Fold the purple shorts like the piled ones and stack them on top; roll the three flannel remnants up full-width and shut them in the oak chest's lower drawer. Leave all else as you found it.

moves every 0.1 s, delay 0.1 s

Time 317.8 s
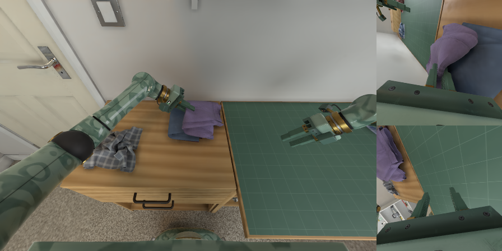C551 R593613319443582506581557491050e638546247 L506610357580560500440580500012e427580294 E500552

L482509499500500496500
L483509500500500496500
L489505500500500498504
hold
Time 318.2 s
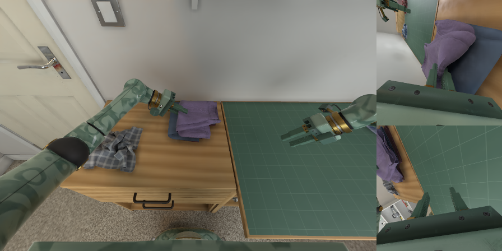C551 R593613319443582506581557491050e638546247 L499614357584555500445584500011e424583291 E500552

hold
L500500499
hold
hold
hold
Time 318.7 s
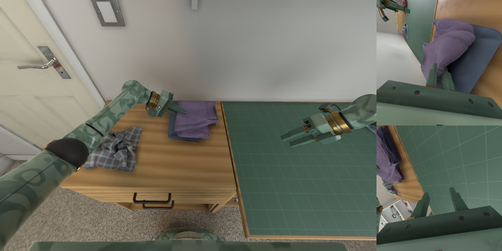C551 R593613319443582506581557491050e638546247 L498615357584555500445584500011e423583291 E500552

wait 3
L500498499
hold
L500499500
hold
hold
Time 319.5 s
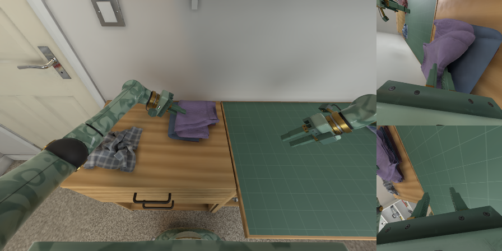C551 R593613319443582506581557491050e638546247 L498615357584555500445584500011e423583291 E500552

L496501499
L492503498
L490505498
L490505499
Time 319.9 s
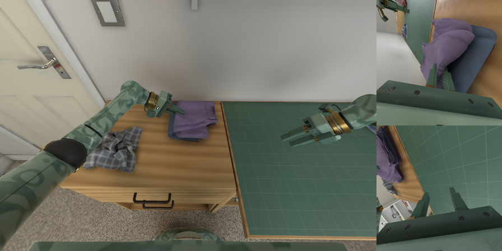C551 R593613319443582506581557491050e638546247 L496616357584555500445584500011e422583291 E500552

L490504499
L490504499
L490504499
L491504499
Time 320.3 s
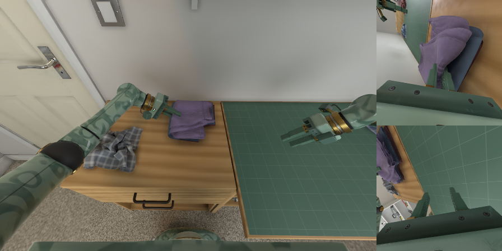C551 R593613319443582506581557491050e638546247 L492618357584555500445584500011e421584289 E500552

L494502499
hold
hold
hold
L500500499500500500510
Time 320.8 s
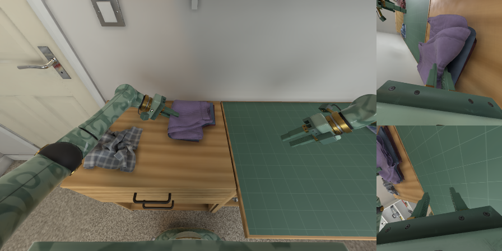C551 R593613319443582506581557491050e638546247 L490619357584555500445584500011e420584289 E500552

L500500499500500500504
L500500500500500500519
L500499500
hold
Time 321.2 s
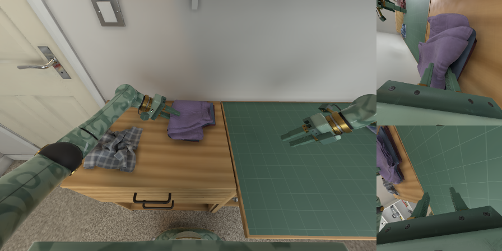C551 R593613319443582506581557491050e638546247 L490619357584555500446584501030e420584289 E500552

hold
L497500500
L490499500
L482498500500500501500
L479496499500500502500
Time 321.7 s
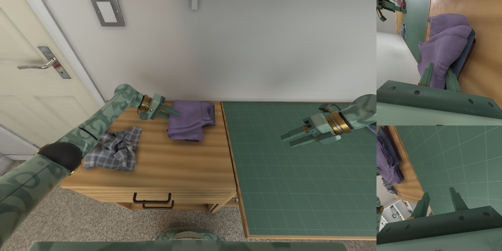C551 R593613319443582506581557491050e638546247 L488619357584554499446584500030e419584289 E500552

L479495499500500502500
L480496500
L480495499500500503500
L481490496500500507500
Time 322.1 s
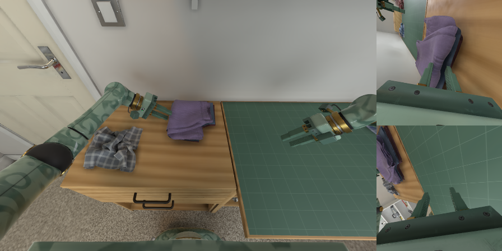C551 R593613319443582506581557491050e638546247 L480617357583556500444583500030e414583288 E500552

L483484493500500510500
L484482491500500512500
L484482491500500512500
L484482491500500512500
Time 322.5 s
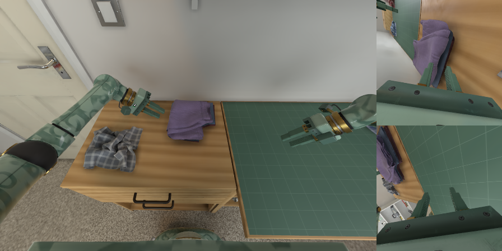C551 R593613319443582506581557491050e638546247 L472612355574567500433574500030e406578287 E500552

L485484493500501510500
L491490496500501506500
L497497498
hold
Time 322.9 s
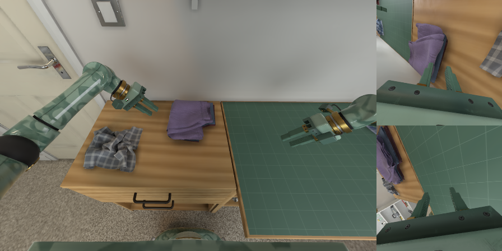C551 R593613319443582506581557491050e638546247 L467606352564576500424564501030e401572287 E500552

hold
hold
B498503500
B494509500
B490515500
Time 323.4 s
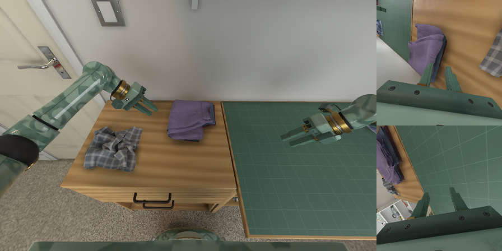C551 R593613318443582506581558491050e638546247 L466606352564577500423564501030e401572287 E500552

B486520500
B483524500
B479529500
B476533500
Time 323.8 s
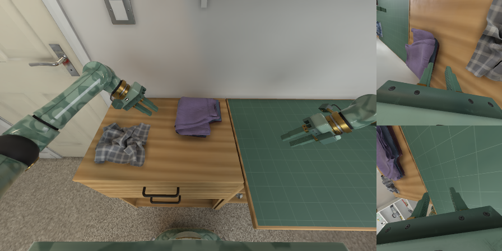C551 R593613318443582506581558491050e639546248 L466606352564577500423564501030e402572288 E500552

B474537500
B472541501
B469544501
B468546500
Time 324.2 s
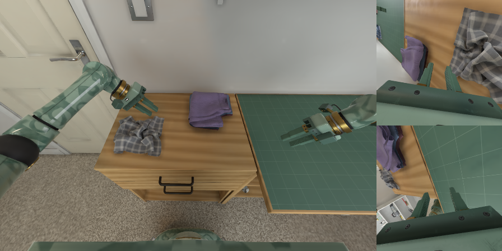C551 R593613318443582506581558491050e640546248 L466606352564577500423564501030e403572288 E500552

B466548500
B466549500
B466549500
B466549500
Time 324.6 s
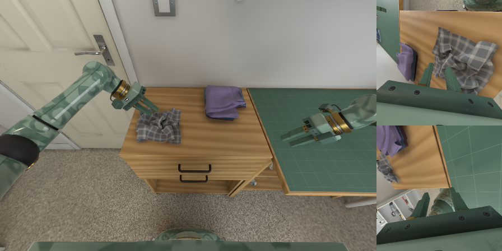C551 R593613319443582506581557491050e641546249 L467606352564577500423564501030e403572289 E500552

B466548501
B467547501
B469544500
B471542500
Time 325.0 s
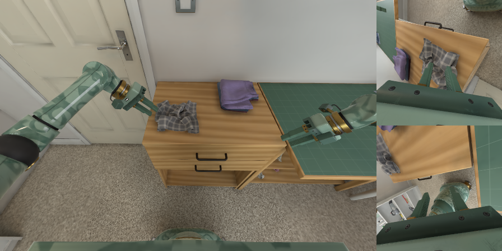C551 R593612319443582506581557491050e641546249 L467606352564577500423564501030e403572289 E500552

B473539500
B476535500
B478530500
B481526501
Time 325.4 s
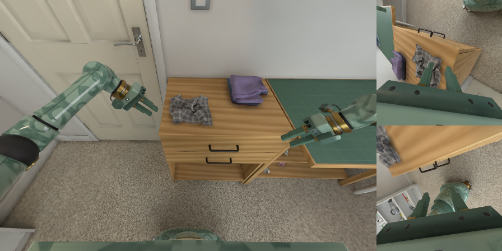C551 R593612319443582506581557491050e640546248 L467606352564576500424564501030e403572288 E500552

B485521501
B490516500
B493510500
hold
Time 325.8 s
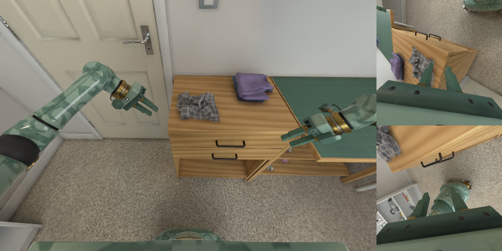C551 R593612319443582506581557491050e639546247 L467606352564576500424564501030e402572287 E500552

hold
hold
hold
hold
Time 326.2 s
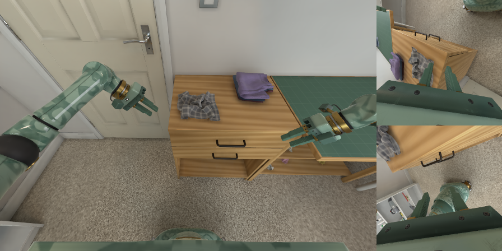C551 R593613318443582506581557491050e638546247 L467606352564577500423564501030e400572287 E500552

hold
hold
hold
R499500500
R497503501501501501500
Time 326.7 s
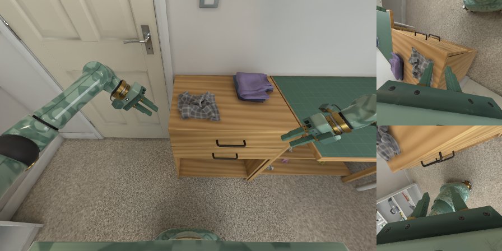C551 R593613319443582506581557491050e638546247 L467606352564577500423564501030e401572287 E500552

R493507503502502502500
R489511505503503502500
R485514507503504503500
R481518509504506505500
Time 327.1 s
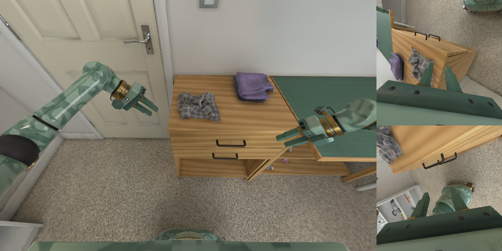C551 R590616320441580510580560490050e638548247 L467606352564577500423564501030e401572287 E500552

R477521510505508506500
R475523510505511507500
R473524509505513508500
R472526509504515509500
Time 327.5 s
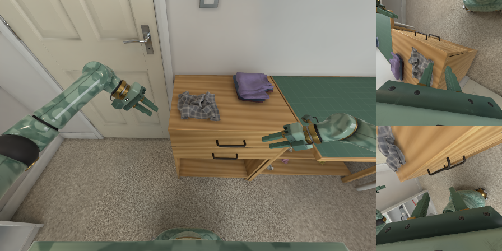C551 R580625324436573523572568484050e637553249 L467606352564577500423564501030e401572287 E500552

R473528507504517509500e494518504
R475529505503520509500e494518502
R478529502503522509500e493521500
R482530498502524509500e493523497
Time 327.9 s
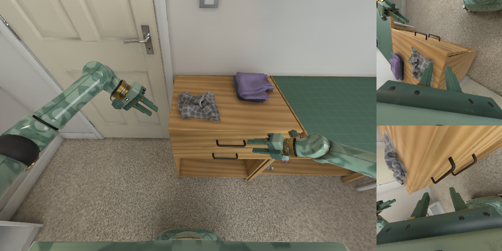C551 R568637327436563543557577471050e634560251 L467606352564577500423564501030e401572287 E500552

R487530494501525508500e492523495
R492531489499526507500
R496531485498527506500
R500531479498526504500
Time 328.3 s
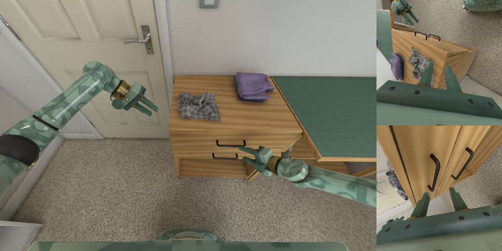C551 R563650324448557564534582454050e631570249 L467606352564577500423564501030e401572287 E500552

R503529475498525502500e491521490
R506527472497523500500e491518491
R508524470497521499500e491517490
R508521469497519498500e492516489
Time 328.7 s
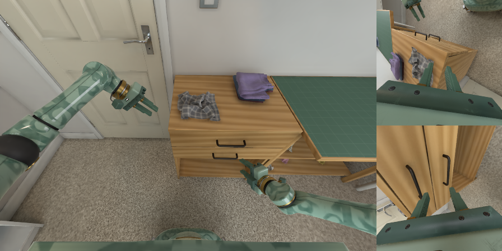C551 R565662314472559576514581443050e627579245 L467606352564577500423564501030e401573287 E500552

R508518469497517497500e492515489
R508514472497515496500e493513490
R506511474498512497500e494510491
R505508478498509497500e495508492
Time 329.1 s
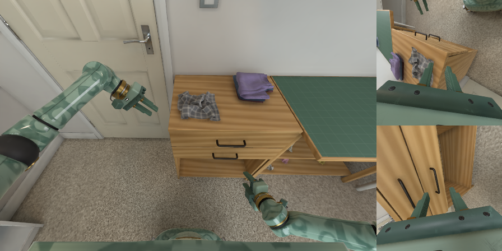C551 R568669301492563577503578437050e624585241 L467606352564577500423564501030e401572287 E500552

R504505484499507498500e496506494
R502503490499505498500
R501501495
hold
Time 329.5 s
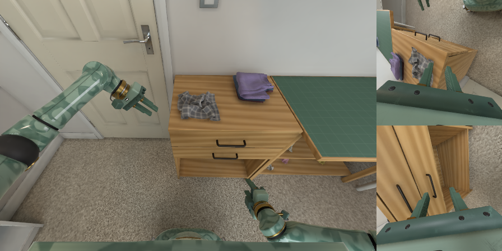C551 R569671295501564577499577436050e622587238 L467606352564577500423564501030e401572287 E500552

hold
R500501502500500500497
R497505513501500500500
R493509525502500500496
R490511531502500500500
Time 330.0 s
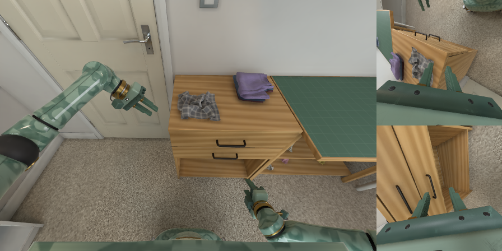C551 R569672297501564577499577436047e621589239 L467606352564577500423564501030e401572287 E500552

R490511532502499500497
R491511532503500500500
R491511532503500500497
R491511532e481510520
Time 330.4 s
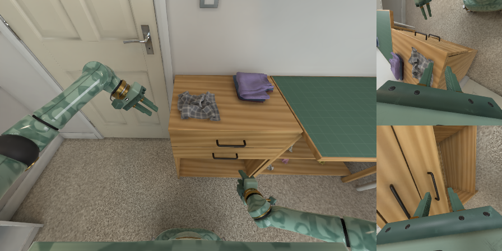C551 R565677310501561579500579439042e614594244 L467606352564577500423564501030e401572287 E500552

R491511531502500500500e481508520
R491511531502500500500
R491510528502500500500
R494506518
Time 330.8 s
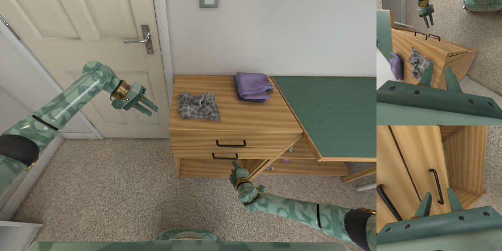C551 R561682324501558581500581442039e605599252 L467606352564577500423564501030e401572287 E500552

R498502506500500501497
hold
R501499499500500500500
hold
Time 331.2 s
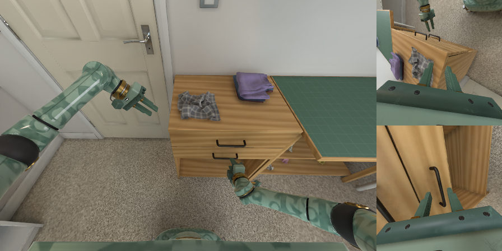C551 R560683329500558582499582442039e602600255 L467606352564577500423564501030e401572287 E500552

hold
hold
hold
R499505506
R499509512500500500497
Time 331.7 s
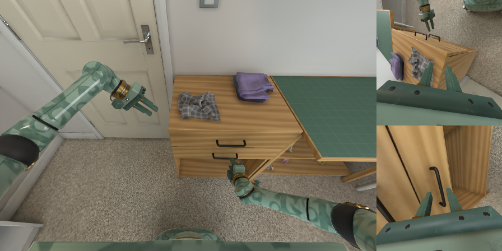C551 R560684329501558582499582442036e602600255 L467606352564577500423564501030e401572287 E500552

R498511515
R499511515
R499511515
R499511514500500500496
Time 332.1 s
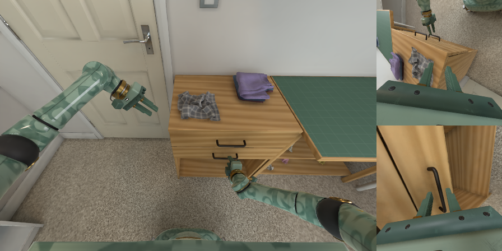C551 R560689335501557582499582443033e596602258 L467606352564577500423564501030e401572287 E500552

R499512514
R499510514
R499506509
hold
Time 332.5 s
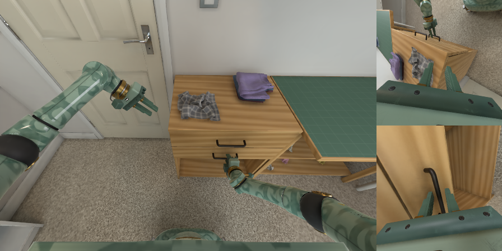C551 R559693341500557582499582443029e588604262 L467606352564577500423564501030e401572287 E500552

hold
hold
R500500500500500500472
hold
hold
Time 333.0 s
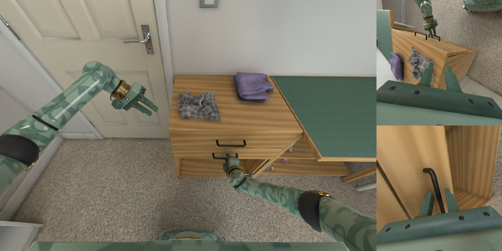C551 R559694342500557582500582443014e587604263 L467606352564577500423564501030e401572287 E500552

hold
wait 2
R500500495
R500500492
R500500488
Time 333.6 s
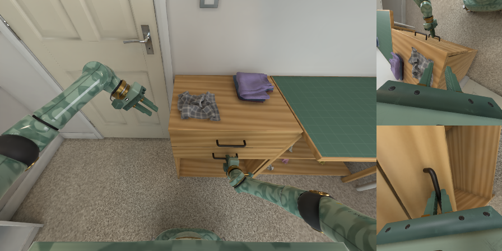C551 R559693341501557582499582443011e587604262 L467606352564577500423564501030e401572287 E500552

R500500486
R500500485
R500500486
R500500486
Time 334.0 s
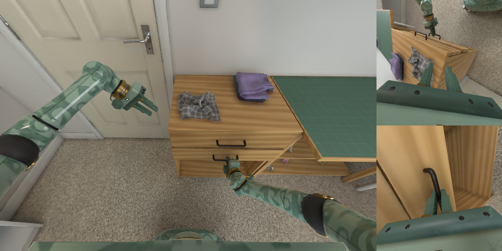C551 R559693338501557582499582443011e589604260 L467606352564577500423564501030e401572287 E500552

R500501487e505499497
hold
R500501493
hold
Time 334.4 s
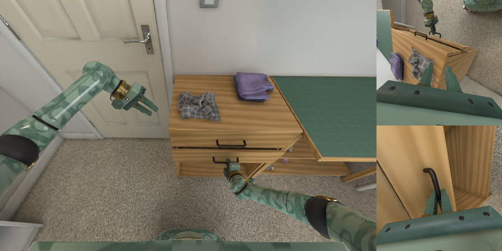C551 R559693335501557582499582443011e590604259 L467606352564577500423564501030e401572287 E500552

hold
R500501485
R500501476
R500501470
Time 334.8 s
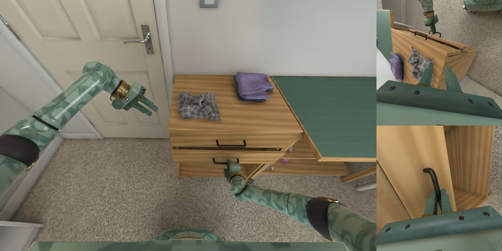C551 R559693332501557582498582443011e591604258 L467606352564577500423564501030e401572286 E500552

R500501472
R500501472
R500501472
R500501471
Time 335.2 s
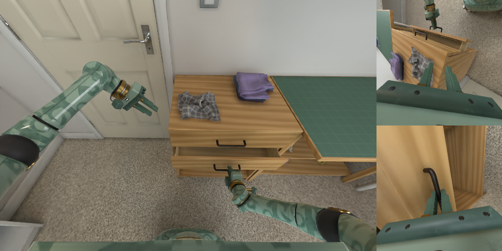C551 R559693323501557582498582443011e595605252 L467606352564577500423564501030e401572287 E500552

R500501471
R500501471
R500501472
R501501471e507499489
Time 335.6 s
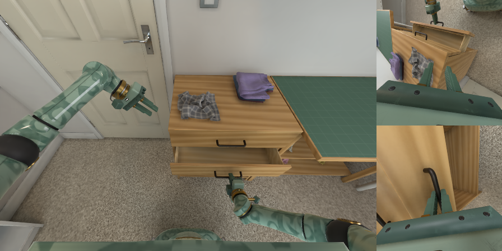C551 R558693313501557582498582443011e598605246 L467606352564577500423564501030e401572287 E500552

R501502471
R501502471
R501502471
R501502471
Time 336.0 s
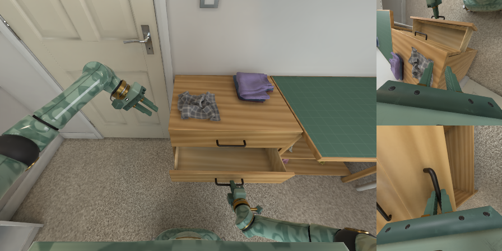C551 R558693303501557582498582443011e600605242 L467606352564577500423564501030e401572287 E500552

R501502471499499499500
R501502471
R501502470
R501502470
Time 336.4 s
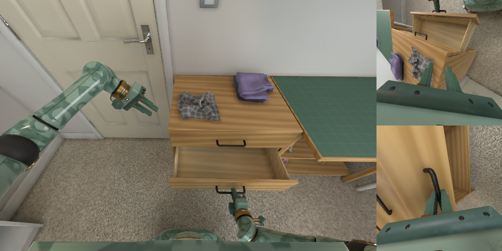C551 R558693294501557582498582443011e601605236 L467606352564577500423564501030e401572287 E500552

R501502472
R502502480
hold
R502502494
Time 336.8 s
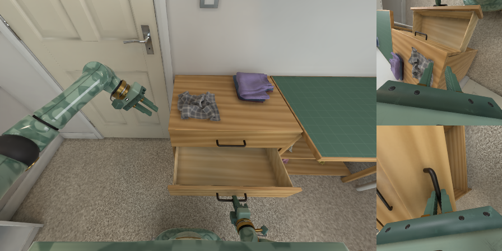C551 R558693286501556583498583444011e602605232 L467606352564577500423564501030e401572287 E500552

hold
R502502493
R502502486
R502502479
R502502481e502499496
hold
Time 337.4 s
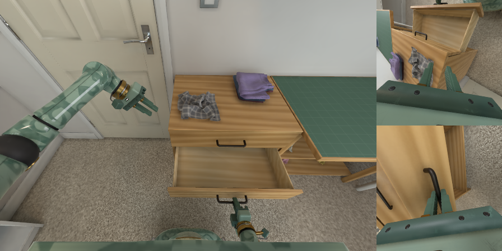C551 R558693283501556583498583444011e602605230 L467606352564577500423564501030e401572287 E500552

hold
hold
R502503487
R502503480
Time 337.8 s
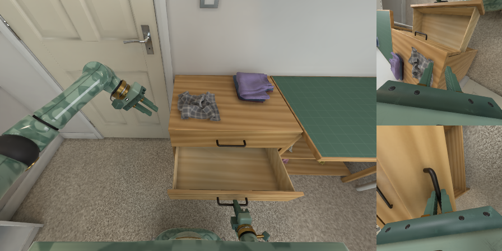C551 R558693282501556583498583444011e602605230 L467606352564577500423564501030e401572287 E500552

R502503480
hold
hold
hold
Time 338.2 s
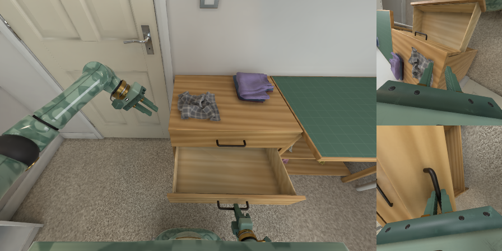C551 R558693278501556583498583444011e602605228 L467606352564577500423564501030e401572287 E500552

R502503486
R502503480
R502503481
hold
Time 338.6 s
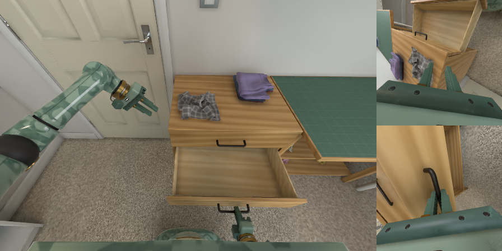C551 R558693274501556583498583444011e602605226 L467606352564577500423564501030e401572287 E500552

hold
hold
R502503486
R502503480
R502503482
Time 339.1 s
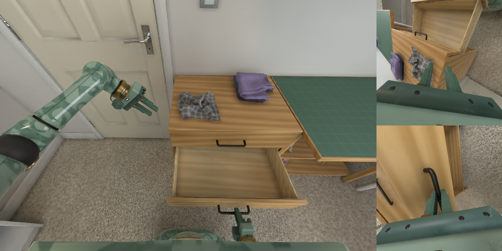C551 R558693273501556583498583444011e602605225 L467606352564577500423564501030e401572287 E500552

R502503490
hold
hold
R502503494498499498510
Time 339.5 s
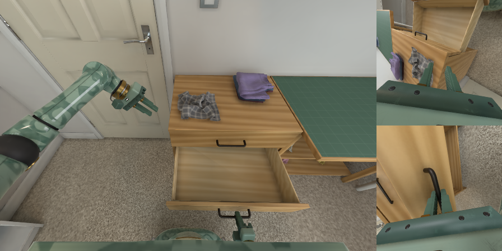C551 R558693270501556583498583444011e602605223 L467606352564577500423564501030e401572287 E500552

R503503494498499498521
R501501498499499498500
R500499498
R499493491
